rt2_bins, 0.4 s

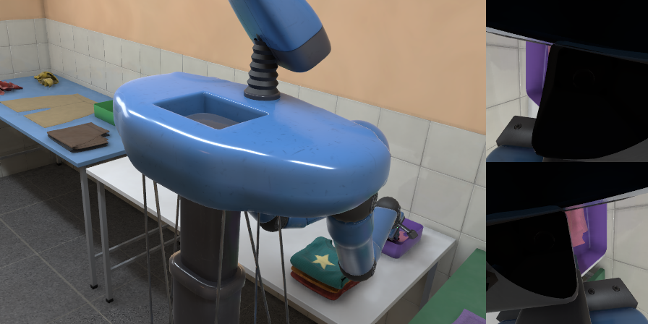R 735 -73 53, 64 7 -76, 77 1 64, 3. L 734 23 51, 64 -6 -76, -76 -1 -64, 2. Base. Camera -727 -644 953, 68 62 -40, 69 -72 5

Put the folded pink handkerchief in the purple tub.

0 120 128 119 126 151 130 250 121 128 120 128 152 128 250 128 128 128
